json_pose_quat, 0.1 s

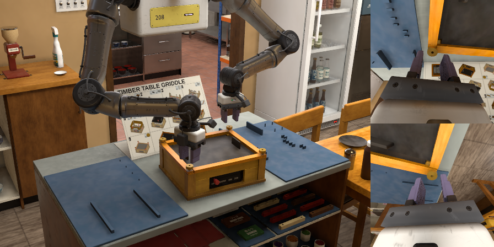R 403 -127 168, 0 -1 -100, 94 33 0, 36. L 192 192 169, 0 0 -100, -19 -98 0, 39. Base. Camera 1552 -826 846, -79 47 -38, 51 86 0
{"right": {"position": [0.403, -0.127, 0.168], "rotation": [0.003, 0.577, 0.817, -0.001], "gripper": 0.036}, "left": {"position": [0.192, 0.192, 0.169], "rotation": [0.002, 0.995, -0.097, 0.000], "gripper": 0.039}, "base": [0.000, 0.000, 0.000]}

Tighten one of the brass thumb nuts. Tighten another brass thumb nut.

{"right": {"position": [0.403, -0.127, 0.149], "rotation": [0.001, 0.576, 0.818, 0.000]}, "left": {"position": [0.191, 0.191, 0.150], "rotation": [0.000, 0.995, -0.097, 0.001], "gripper": 0.037}}
